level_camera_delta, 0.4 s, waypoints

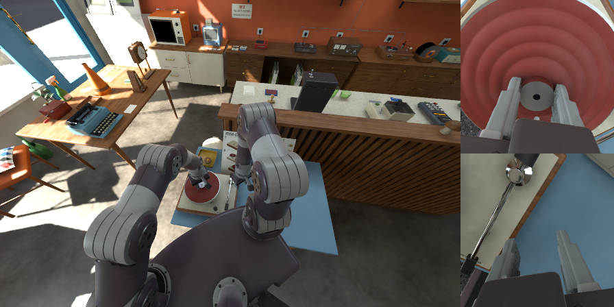R 57 770 352, 0 100 0, 83 1 55, 44. L -157 788 356, 0 100 0, 87 0 49, 37. Base. Camera 928, 0 81 58, 100 0 0

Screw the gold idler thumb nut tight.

R500500500 L499509500500500499490 B500500500
